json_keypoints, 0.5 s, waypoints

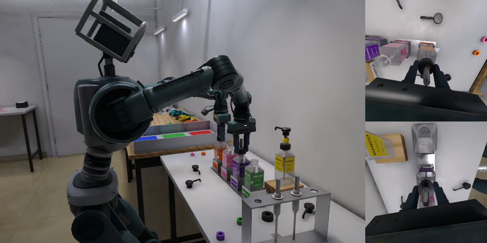R 522 -54 171, 0 0 -100, -98 -19 0, 37. L 522 154 170, 1 1 -100, 14 99 1, 37. Base. Camera 20 -1010 524, 25 94 -21, 96 -27 -4
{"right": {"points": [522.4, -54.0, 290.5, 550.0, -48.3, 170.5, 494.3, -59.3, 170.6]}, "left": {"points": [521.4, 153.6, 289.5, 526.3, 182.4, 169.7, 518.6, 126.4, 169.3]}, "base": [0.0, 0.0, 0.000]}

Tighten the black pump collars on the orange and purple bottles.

{"right": {"points": [523.0, -54.2, 290.3, 532.4, -56.4, 170.3, 512.7, -51.5, 170.4]}, "left": {"points": [521.0, 153.5, 288.7, 534.7, 174.1, 168.9, 510.0, 134.2, 168.4]}, "base": [0.7, 0.0, 0.000]}
